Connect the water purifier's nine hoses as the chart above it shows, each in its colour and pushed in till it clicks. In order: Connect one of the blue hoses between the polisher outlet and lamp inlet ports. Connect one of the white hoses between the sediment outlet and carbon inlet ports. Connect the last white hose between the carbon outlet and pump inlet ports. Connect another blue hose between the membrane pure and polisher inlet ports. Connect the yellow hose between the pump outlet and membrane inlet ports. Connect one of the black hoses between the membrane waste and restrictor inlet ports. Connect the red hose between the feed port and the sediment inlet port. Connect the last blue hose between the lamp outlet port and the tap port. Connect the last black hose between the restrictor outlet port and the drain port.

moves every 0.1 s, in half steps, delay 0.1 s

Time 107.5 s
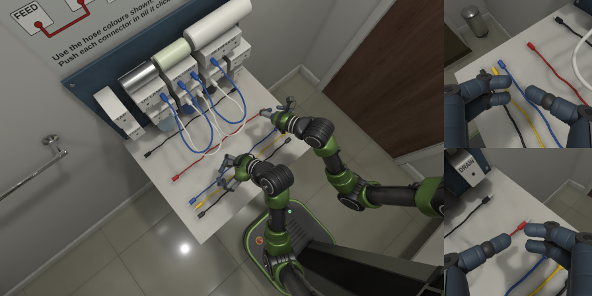C574 R557713347492571570599511501015t500483630i512516630m488516630e634728267 L502712282430570485495516599016t500517630i512484631m488484630e556727209

R532592437496524463500 L460596449493464497500
R530580445497522467500 L464582452495468499500
R525564457498518473500 L470564457497474499500
R521548469498514480500 L478548467497480499500
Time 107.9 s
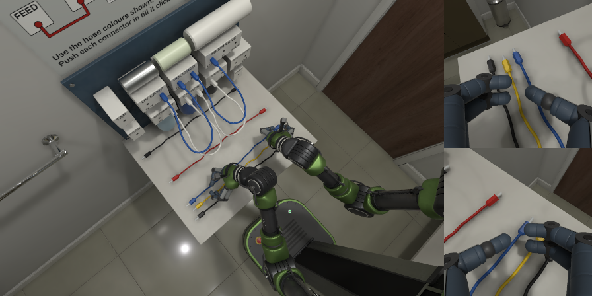C574 R563730335519571568598488486015t500483630i512516630m488516630e639729261 L495730273437570466473521594016t500517630i512484631m488484630e557728202

R515532479499510487500 L485530479497488499500
L493514488
L499504494500498500500
hold
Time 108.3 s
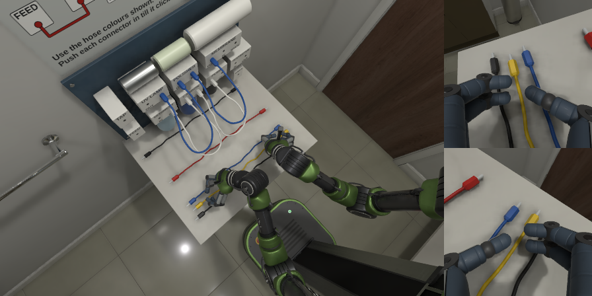C574 R566737331530569565595478479015t500483630i512516630m488516630e640729260 L492737268441570459464522591016t500517630i512484631m488484630e557728200

L502498499
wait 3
R498500501 L501500502
L499500503
hold
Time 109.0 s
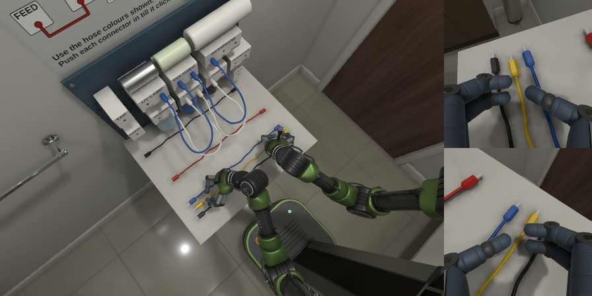C574 R566737331530569565595478479015t500483630i512516630m488516630e639729260 L492737268441570459464522590016t500517630i512484631m488484630e557728200

hold
hold
R510502505500498500500 L495502491500502500500
R520506514500496500500 L485506483
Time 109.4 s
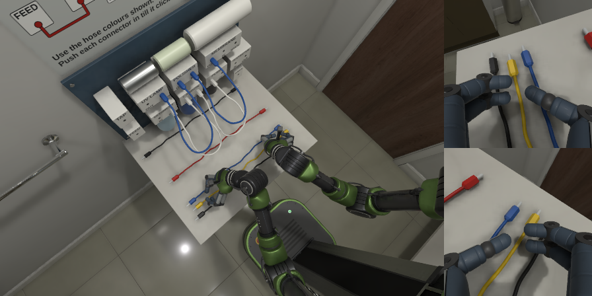C574 R566737331530569565595478479015t500483630i512516630m488516630e639729260 L491737268441570459464522591016t500517630i512484631m488484630e557728200

R531512524500494500500 L473512474500502500500
R536520529500492500500 L467518468501504502500
R536526529500492500500 L467524468
R531530524 L472528473
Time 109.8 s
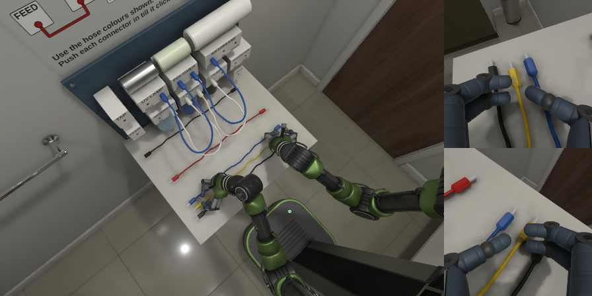C574 R571740336528570566596478483015t500483630i512516630m488516630e643729259 L486740264440570460465522591016t500517630i512484631m488484630e557729197

R521526515 L480526482500502500500
R511520507500498500500 L489520490
R505514501 L497516495
R502512499 L501512497
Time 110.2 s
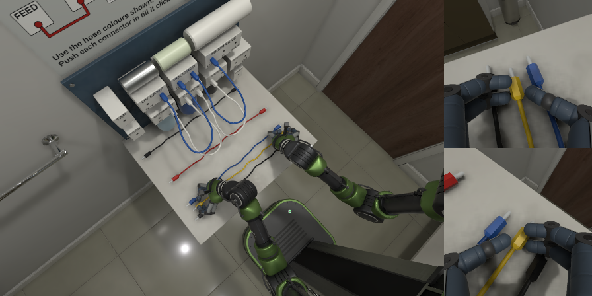C574 R575745338527570566596478485015t500483630i512516630m488516630e647729257 L483744261440570461466522592016t500517630i512484631m488484630e558729193

hold
hold
hold
Rt500505500i500495500m500495500 Lt500495500i500505500m500505500
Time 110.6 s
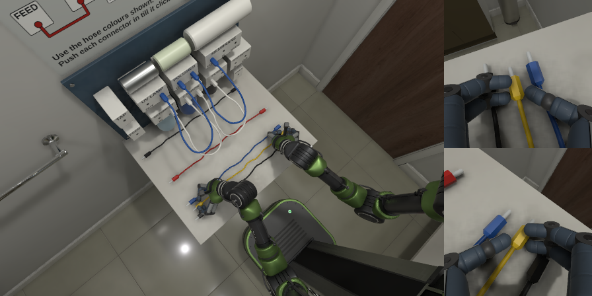C574 R575746338526570567596478485015t500483629i512516630m488516630e647729257 L483745261439570461466522592016t500517629i512484631m488484630e558729193

hold
Rt500499500i500495500m500498500 Lt500495500i500505500
Rt500498499i500495500m500501500 Lt500501500i500505500m500500501
Ri500495500 Lt500501500i500505500
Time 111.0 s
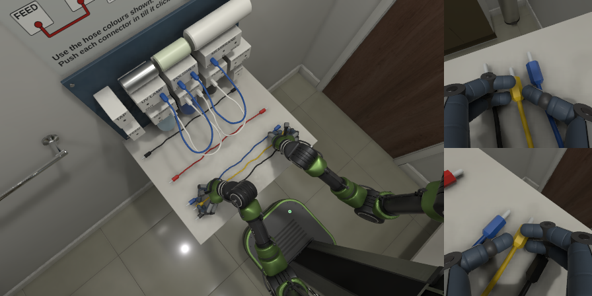C574 R575745338526570567596478485011t500485630i512511630m488515631e647729257 L483745261440570461467522592009t500513630i512489631m488485631e558729193

Ri500495500 Li500505500
Ri500496500 Li500505500
Rt500503498i500499499m500498499 Li500505500
Rt500511494i500494496m500492496 Li500505500
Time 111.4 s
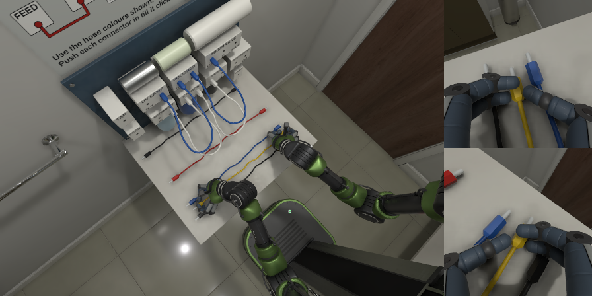C574 R575746338526570567596478485010t500484629i512506630m488516630e647729257 L483745261439570461466522592008t500514630i512494630m488485631e558729193

Rt500517489i500490493m500487493 Li500505500m500500499
Rt500516489i500489493m500486493 Lt500496498i500502499m500503498
Rt500512492i500493496m500484492 Lt500489493i500506496m500509495
R502502499t500509496i500494498m500483492 Lt500483488i500510493m500514493
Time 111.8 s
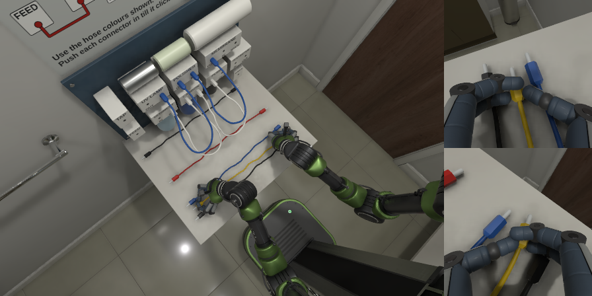C574 R575746338526570567596478485000t500492624i512500625m488516630e647729257 L483745261440570461466522592005t500514629i512498630m488485630e558729193

Rt500508497m500482491 Lt500483488i500510493m500516493
Lt500486490m500516492
Rt500509496i500494497m500481490 Lt500488492
Lt500488492i500507496
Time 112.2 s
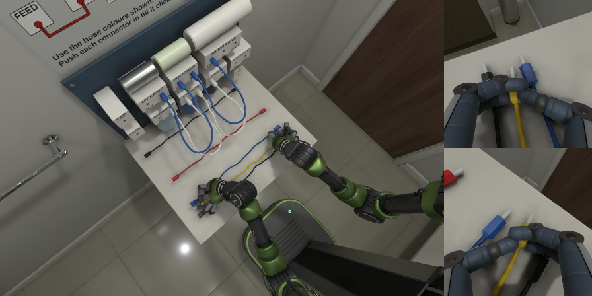C574 R575746338527570566596477485000t500492625i512498626m488515630e647729257 L483745261440570461467522592000t500508625i512503626m488485630e558729193

hold
Rt500512492m500483491
hold
hold
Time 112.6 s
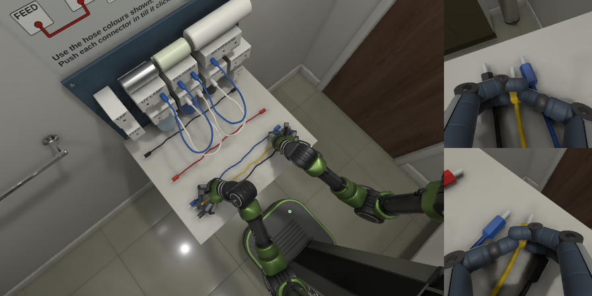C574 R575745338527570566596477485000t500493625i512498626m488515630e647729257 L483745261440570461467522592000t500508625i512503627m488485630e558729193

hold
hold
hold
hold
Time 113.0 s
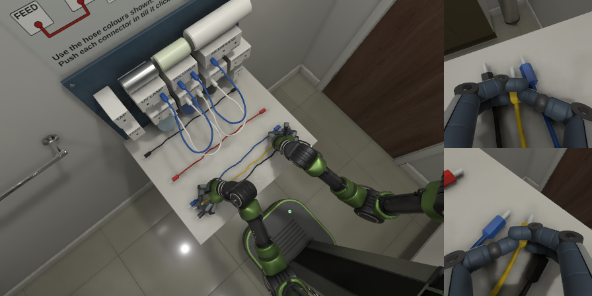C574 R575745338527570566596477485000t500493625i512498626m488515630e647729257 L483745261440570461467522592000t500508625i512503627m488485630e558729193

hold
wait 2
R500496500 L502496499
R500486500501500502500 L502486499
R497472502500498504500 L503470501503502501500
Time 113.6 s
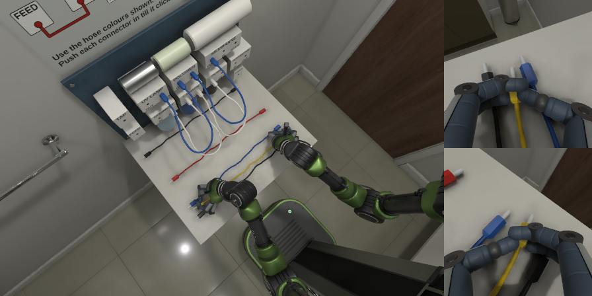C574 R575745338527570566596477485000t500493625i512498626m488515631e647729257 L483745261440570461467522592000t500508625i512503627m488485630e558729193

R493458504501496506500t500509495i500496498m500485493 L504454502503506501500t500490494i500504497m500514493
R490444511500492512500t500506498i500499500m500488495 L503436505504510500500t500494497i500502499m500512495
R487436517500488516500t500503500i500501501m500490496 L501424506506514499500t500496499i500500501m500509496
R483428526500484523500 L501414509508520498500t500496499
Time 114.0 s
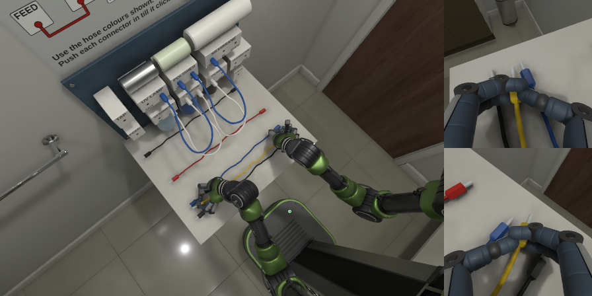C574 R573739339522571567597481487000t500492626i512498627m488515631e646729258 L483738262439570464470521593000t500508626i512503627m488485631e558729194

R482428532499480529500t500505498i500499500m500490495 L502408515510524497500t500495498i500501499
R485436533498476532500 L516406527511530496500
R489448532497472534500 L532408541511536496500
R498462527499468533500 L550416556509540495500
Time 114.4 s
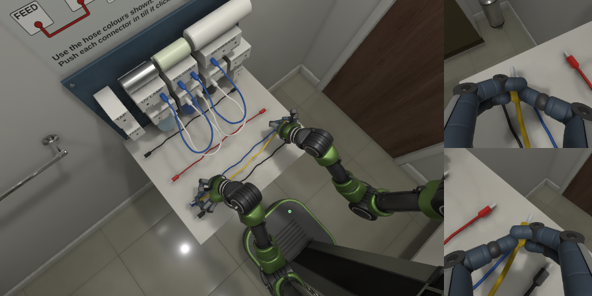C574 R569727345503573568600497499000t500492627i512500628m488515632e643729260 L484722265436573477484516597000t500508627i512501628m488485631e555728198

R503474521499468533500 L562424568509542495500t500493496i500504498m500511495
R508488516500466531500 L572432578507542496500t500491494i500505497m500512493
R508494514499466529500 L579438581507540496500t500490493i500506496m500514492
R508498509499466529500 L583442583507540496500t500488492i500507496m500515492
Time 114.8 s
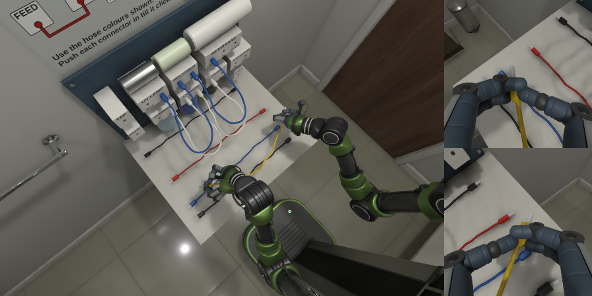C574 R569722349475572564597517519000t500492627i512499628m488515632e645729258 L494708278435576498510510599000t500508627i512502627m488486632e552727207

R505496504497468530500 L582442582505538497500t500487491i500508495m500517491
R500492500496470528500 L582438579505536497500t500486490i500508495m500517490
R493486497496472528500 L583434576506534499500m500518490
R490480495496474528500 L582428574506532499500t500487491m500517490
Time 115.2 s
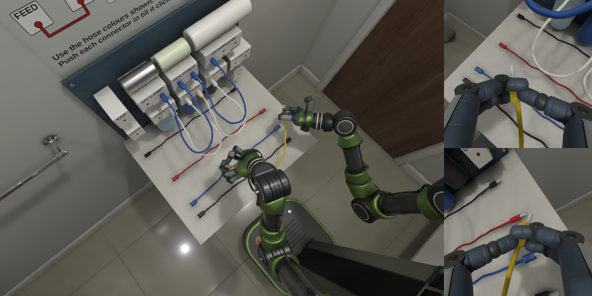C574 R569721350450566556586534537000t500492627i512499628m488515632e646729257 L509698293438576516533507594000t500507626i512503627m488485632e552723219

R485478490496476528500 L583426572505530501500t500490494i500505497m500515492
R479472489496478528500 L581422568505526501500t500491494i500504497m500514492
R476468487496478528500 L581420565507524503500
R472464484496478528500 L578416563507524503500t500491494i500504497
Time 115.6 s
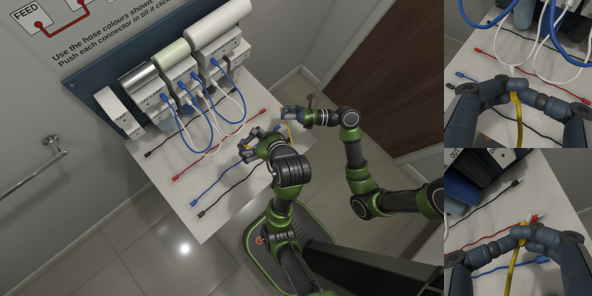C574 R566718349433558546574547547000t500492627i512499628m488515632e645729259 L522686306441575529548505587000t500507626i512503627m488485632e554717233

R466462483496480528500 L576414564506522506500
R458458488494480529500 L570414570506524506500
R449452496491478531500 L561418578503526505500
R438448509486476532500 L541430592498528504500
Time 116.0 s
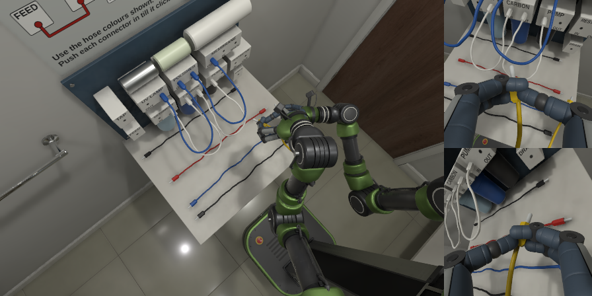C574 R559710347417545533556562555000t500492627i512499628m488515632e644729263 L538669320444572541562504579000t500508626i512503627m488485632e559707248

R427446525482474532500 L517446602493530504500t500490494i500505497m500515492
R419448544481474530500 L484472610486530504500
R416450558480476526500 L454494609481530504500t500488492i500507496m500516491
R416454567480480521500 L430514605477528504500t500487491i500508495m500518490
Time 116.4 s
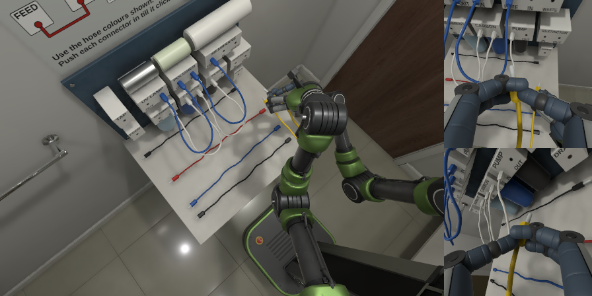C574 R549702349407532518536575555000t500492627i512499628m488515632e637727277 L543659336449572547573508568000t500508626i512503627m488485632e559693261

R419458572480484517500 L416526597477526504500t500486490i500508494m500518489
R424464571480486514500t500508496i500496498m500488494 L413532592478524506500i500508494
R428466571484488512500t500509494i500495497m500486493 L414532587480522505500m500519489
R438472563487492510500t500511492i500494496m500484491 L426526575484520505500
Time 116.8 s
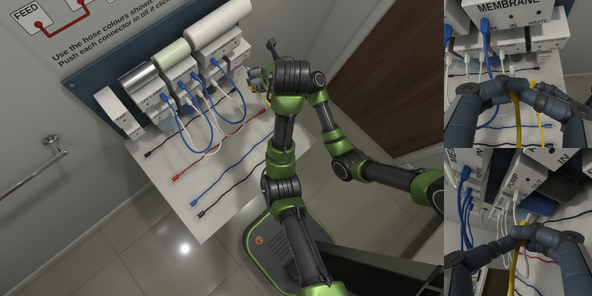C574 R532693363402519501517586547000t500492627i512499628m488515632e627719296 L529663358454578543583521551000t500507626i512504627m488485632e549681268

R446478554490494506500t500512491i500493495m500483489 L438518563489516504500
R460486538t500513491i500492495m500481489 L454512544493510504500
R473490525497498502500t500513490i500492494m500480488 L468506528
R487494513t500512492i500493496m500481489 L482502513
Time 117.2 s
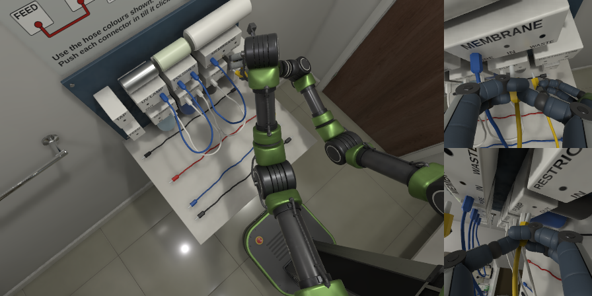C574 R521689374401514494511590542000t500493626i512498627m488515633e619709309 L518667371456581540587527540000t500507626i512504627m488485632e542669273

Rt500509495i500496498m500484491 Lt500489493i500505496m500516490
Rt500505498i500499500m500487493 Lt500492496i500503498m500513492
Lt500495498i500501500m500511494
Ri500499499
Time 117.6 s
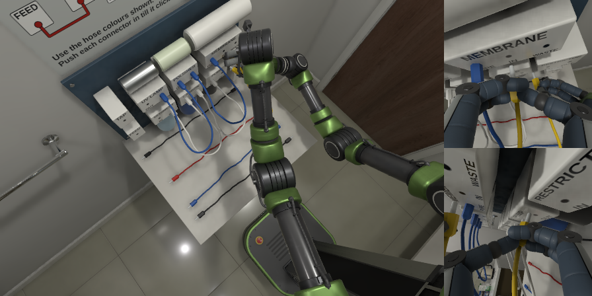C574 R520689376401514494510591541000t500493626i512498628m488515633e617707311 L515667373456580540588528539000t500508627i512504627m488486632e541666273

Rm500488493 Lt500493496i500502498m500512493
Lt500491495i500504497m500513493
L498498497t500490493i500505496m500515492
R498498497 L497498495t500491494i500504497m500513492
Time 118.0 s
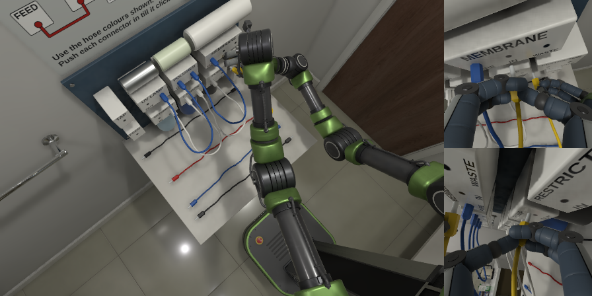C574 R520689376401514494510591541000t500493627i512499628m488515633e617707311 L515667373456580540588528540000t500508627i512503628m488486632e541667273

Lt500494497i500502499m500511494
hold
R500498496
Lt500493496i500503498m500512493
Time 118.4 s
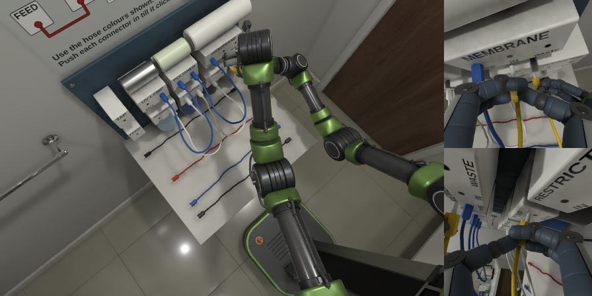C574 R519689376401514494510591541000t500493627i512499628m488515633e617707311 L515667373456580540588528539000t500508627i512503628m488486632e541667273

Lt500491494i500504497m500514492
R496502493503502501500 Lt500490493i500506496m500515491
R490510487504504502500
R483518480508504505500 L499500498
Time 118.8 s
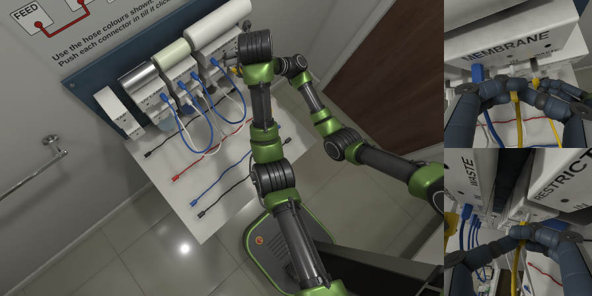C574 R519689376401513495510590542000t500493627i512499628m488515633e617707311 L515667373456580540588528539000t500508627i512503628m488486632e541667273

R477526477510506508500 L497500499t500493496i500503498m500513492
R477526477510506508500 L494502501t500494497i500502499m500512493
R479524480509506507500 L494500501
R482516485506504506500 L493500504
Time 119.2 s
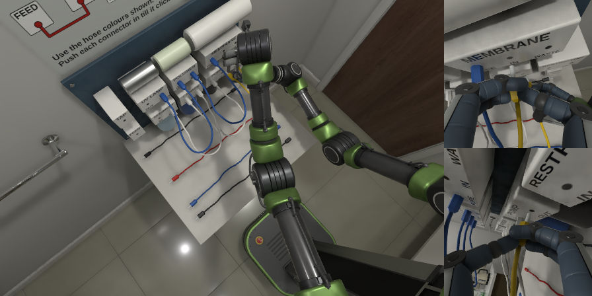C574 R515694373400509499508588546000t500493627i512499628m488515633e617709307 L514668373456580540588528540000t500508627i512503628m488486632e540666273

R486506497 L493498504t500492495i500504497m500513492
R490500503 L493498504t500490494i500505497m500515491
R493496504 L493498504t500490493i500506496
R495498503 L493498504
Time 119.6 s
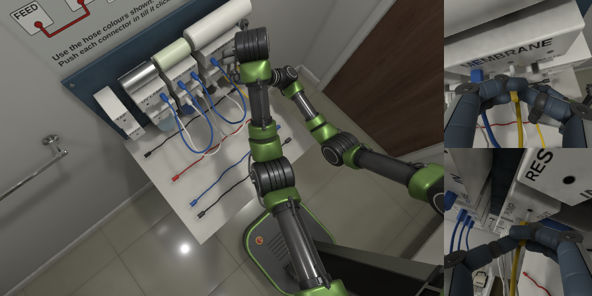C574 R513696372400507500506588547000t500493627i512499628m488515633e615709307 L513668374456580540588528539000t500508627i512503628m488486632e540665274

R495498503 L493498504t500491494i500504497
R495498503 L495498503t500494497i500502499m500512493
R493498504 L495496503
L495496503t500493496i500502498m500513492
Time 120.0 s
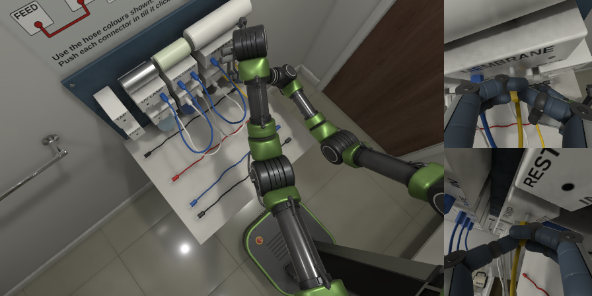C574 R512696373400507500506588548000t500493627i512499628m488515633e615708308 L512668376456580540588528540000t500508627i512503628m488486632e539663274

Lt500491494i500504497m500514491
Ri500497498m500487493 Lt500489493i500506496m500516491
Ri500498499 Lt500488491i500507495m500517489
Lt500487490i500508494m500519488
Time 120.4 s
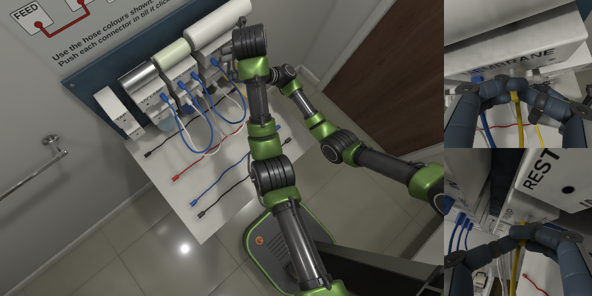C574 R511696374400507500506588548000t500493627i512499628m488515633e614707309 L512668376456581540588528540000t500508627i512503628m488486632e539662275

Ri500497498 Lt500485489i500509493m500520487
Rt500508495i500496497m500485491 Li500508494
R496500500t500510494i500494496m500483490 L497496499504500502500
R492500502t500512492i500493495m500482489 L497494502510502508500
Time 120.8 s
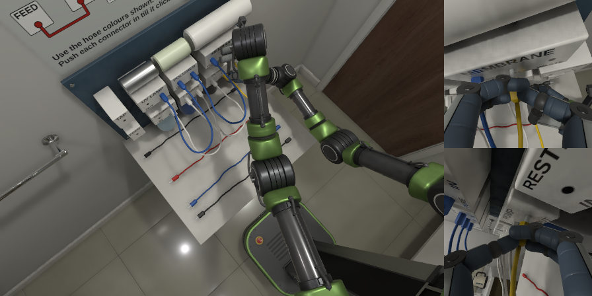C574 R511696374400507500506588548000t500493627i512498628m488515633e614707309 L512668376456580540587528540000t500507627i512505627m488485632e539662275

R490500503t500513491i500492495m500480488 L494494506517502513500
R490500506t500514490i500492494m500480487 L492496507518502515500
R486500508 L491496508518504515500
R486500511t500513491m500479487 L490498511517504513500
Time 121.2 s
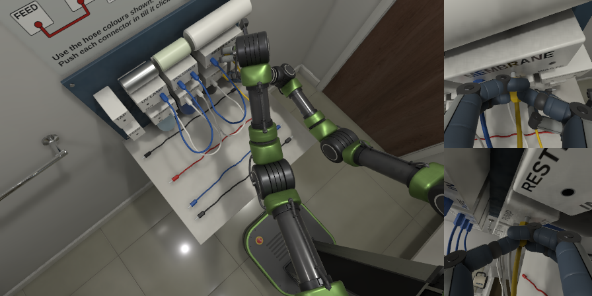C574 R511696374400507500506588548000t500493626i512497627m488515633e613707310 L511667377452574546586530541000t500507627i512505627m488485632e540667273

R486500508 L490494511517502513500
R486500511 L488494512516502511500
R485500514 L486496515513502511500
R484500516 L484496516t500486490m500521486
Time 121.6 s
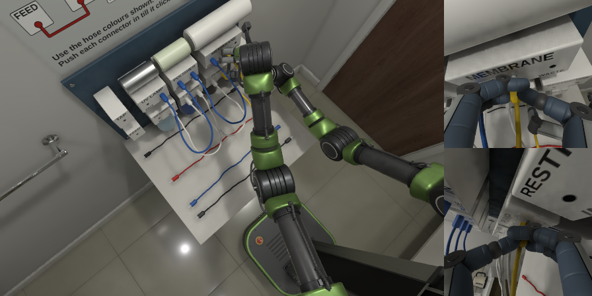C574 R509696375400507500506588548000t500493625i512497627m488515632e612705311 L511667378447566554584533543000t500507627i512505627m488485632e541672271

R484500516i500493495m500480488 L484496516506502506500t500485489m500519489
hold
hold
L492496507503500501500
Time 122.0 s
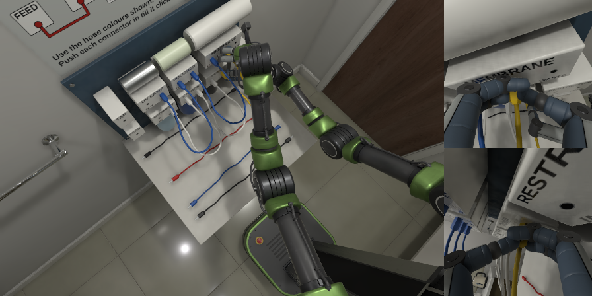C574 R509696376400507500506588547000t500493625i512496627m488515632e611703313 L510667379446563556584534543000t500507626i512505627m488485632e541673271

hold
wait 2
R495498503500500500500t500510494i500495497m500485492 L496498500t500489493i500506496m500515492
R501498497t500504498i500498499m500494498 L500498496500502500500t500496498i500502499m500506498
R502498496t500499500i500501500m500501500 L501498495t500501500i500499500m500499500
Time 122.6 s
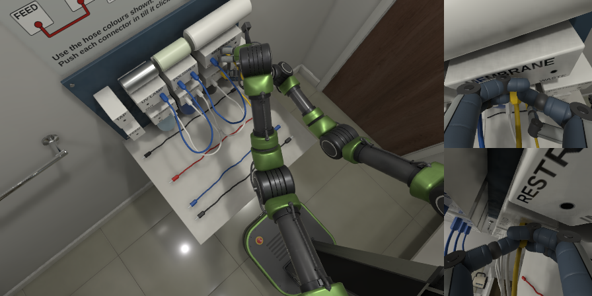C574 R509696376400507500506588547000t500493625i512496627m488515632e611703312 L510667379446563556583534544000t500507626i512505627m488485632e541674271

R501498495t500498500i500502500m500502500 L501498495t500502500i500498500m500498500
Rt500497500i500503500m500504500 L501500495500500500500t500503500i500497500m500496500
Rt500496500i500504500m500504500 Lt500504500i500496500m500496500
Rt500495502i500513502m500503499 Lt500505502i500485502m500495499
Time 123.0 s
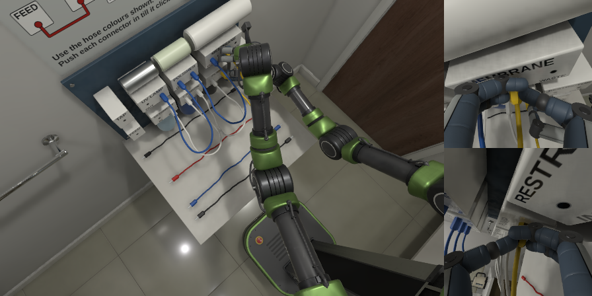C574 R509696377400507500506588547000t500491625i512498627m488517633e612705311 L510667379446563556584534543000t500509626i512503628m488483632e542674270

Rt500495503i500514502m500499498 Lt500505502i500484502m500500498
Rt500496503i500513503m500497498 Lt500505503i500487503m500503499
Rt500497503i500512504m500496499 Li500493502m500505500
Ri500510504 Lt500502501i500496501m500504500
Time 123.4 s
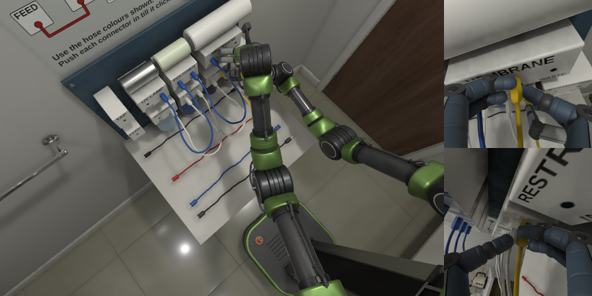C574 R509696376400507500506588547010t500486627i512507627m488519632e612705311 L510667379446563556584534543012t500514628i512490629m488480631e542675270

R504498495i500509504 L502494492
R514498492i500507503m500498499 L510490485m500502499
R533496489m500498499 L521482473
R555496486i500498500m500498499 L535472461
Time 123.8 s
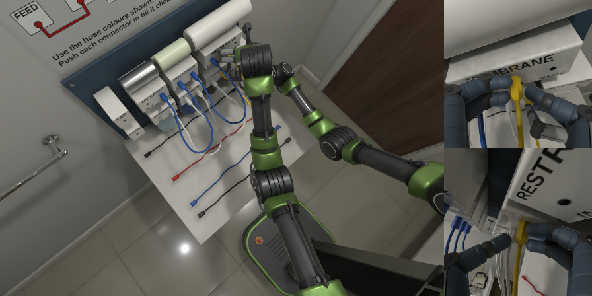C574 R510696376400507500506588547017t500484630i512519632m488516631e613705311 L510667378446563556584534543015t500517629i512485631m488484631e542675270

R579494483503502498500i500496499m500499500 L547468442503496498500
R598496481508508493500 L558470421504490495500
R610498478511514487500i500497499m500501500 L565478407508486493500
R617500477511518484500 L570484395508482490500
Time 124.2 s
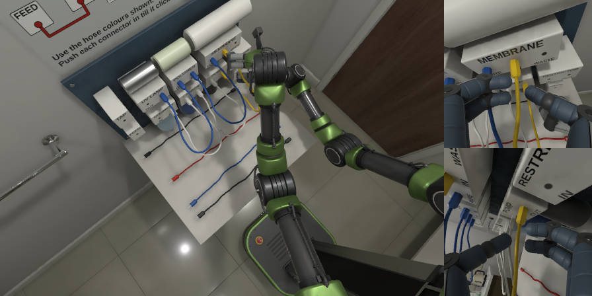C574 R523696374400509502509587549015t500484630i512517631m488515631e621712305 L518662369445563556583532545015t500517629i512484631m488485631e546681268

R617502474512520481500 L570492391510478489500
R615504470514522480500 L566500388512476488500
R609508467514524477500 L558514386514476489500
R599512459515526475500 L543532385516474488500
